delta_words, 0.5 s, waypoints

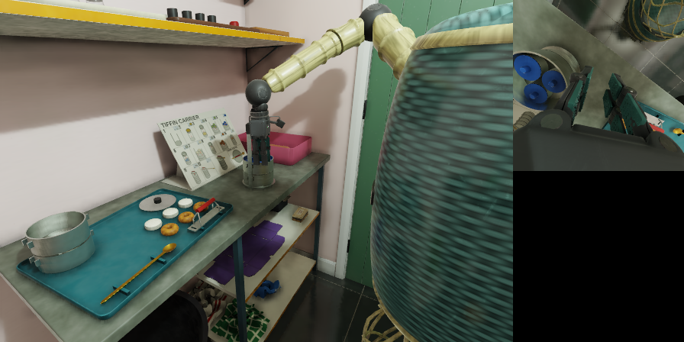R 11 321 930, 3 100 0, -27 1 -96, 30. Base. Camera 471, -1 37 93, 100 3 0

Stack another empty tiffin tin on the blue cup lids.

R left 146 up 5 near 129 ccw 26 tipleft 1 B500500500
